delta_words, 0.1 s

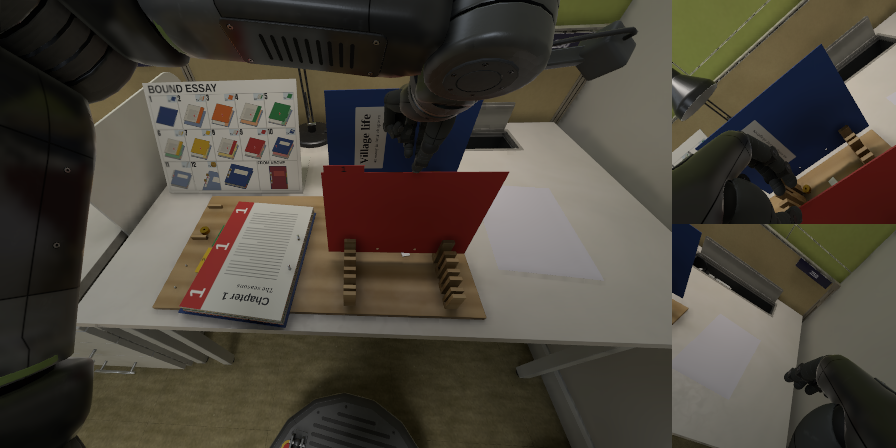R 528 115 94, 0 100 0, 22 0 98, 96, tips 15 -12 123, 21 106 124, 4 106 125, -13 107 122, -28 104 102. L 113 222 318, 0 99 10, -4 10 -99, 17, tips 15 -31 124, 24 -63 125, 6 -63 125, -10 -40 66, -22 -39 60. Base. Head 13 40. Camera 499, -3 76 65, 100 4 0

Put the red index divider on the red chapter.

R right 0 tipaway 0 L down 13 near 1 tipaway 0 close 4t501498500i500501500m500501500r500499500l500500500 B500500500 E500500
